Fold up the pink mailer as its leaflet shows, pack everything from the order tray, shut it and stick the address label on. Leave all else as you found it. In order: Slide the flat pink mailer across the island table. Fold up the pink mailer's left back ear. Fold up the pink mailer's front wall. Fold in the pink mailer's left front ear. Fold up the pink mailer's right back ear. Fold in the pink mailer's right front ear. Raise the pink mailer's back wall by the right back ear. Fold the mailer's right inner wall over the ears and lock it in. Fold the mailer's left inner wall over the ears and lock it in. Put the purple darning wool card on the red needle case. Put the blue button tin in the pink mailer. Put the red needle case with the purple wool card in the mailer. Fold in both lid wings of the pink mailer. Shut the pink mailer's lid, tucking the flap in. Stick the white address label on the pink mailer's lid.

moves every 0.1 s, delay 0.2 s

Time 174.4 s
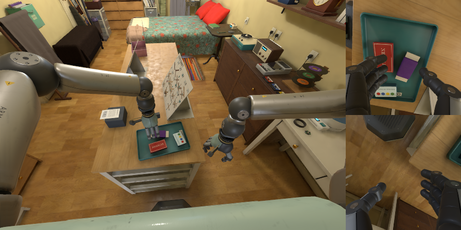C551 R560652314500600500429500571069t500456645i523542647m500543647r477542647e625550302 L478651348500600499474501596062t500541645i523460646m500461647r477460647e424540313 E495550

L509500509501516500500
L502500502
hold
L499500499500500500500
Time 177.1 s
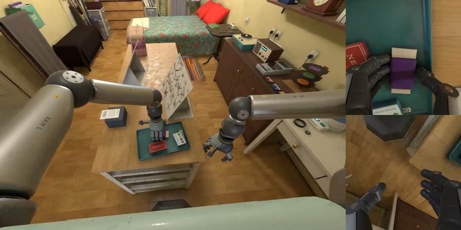C551 R560652314500600500429500571069t500456645i523542647m500543647r477542647e625550302 L483670354500600500501500600050t500535645i523466646m500467646r477466647e437553316 E495550

Lt500499500i500505500m500499500r500505500
Lt500497499i500501500m500501500r500501500
Lt500492498i500502499m500503499r500502499
Lt500486497i500505499m500507499r500505499
Lt500486497i500507499r500506499
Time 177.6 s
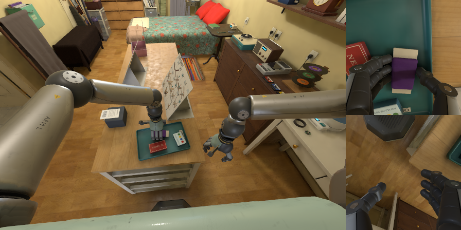C551 R560652314500600500429500571069t500456645i523542647m500543647r477542647e625550302 L483670354500600500501500600047t500533645i523470647m500469647r477469647e437553316 E495550

Li500507499m500507499r500507499
Lt500487497i500508499m500508499
hold
Lr500507499
L500499499
L500490499
L500479498
L499472493500498499500
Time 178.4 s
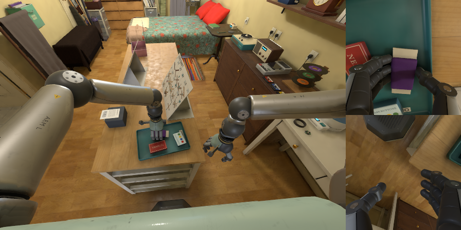C551 R560652314500600500429500571069t500456645i523542647m500543647r477542647e625550302 L483668354499600500501500600044t500531645i523470647m500470647r477469647e437552316 E495550

L498471485500494500500
L498481472500488500500
L498493461500483500500
L497502458500481500500
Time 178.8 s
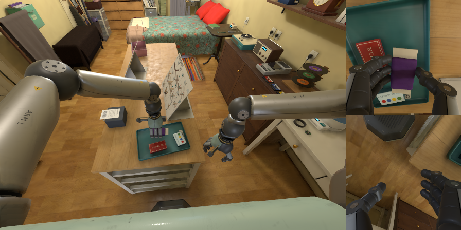C551 R560652314500600500429500571069t500456645i523542647m500543647r477542647e625550302 L483658350500600501494499600044t500531645i523470647m500470647r477469647e432545315 E495550

L497506463500482500500e485505497
L498514476499489500500
L499522489
L500521497
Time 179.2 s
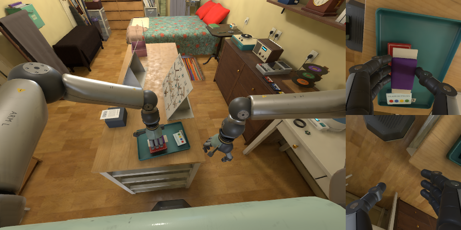C550 R560652314500600500429500571069t500456645i523542647m500543647r477542647e625550302 L482660333500600500468500595044t500531645i523470647m500470647r477469647e424548314 E495550

L500515499t500490498i500505499m500506499r500505499
L500509499t500497500i500502500m500502500r500502500
Lt500501500i500499500m500499500r500499500
hold
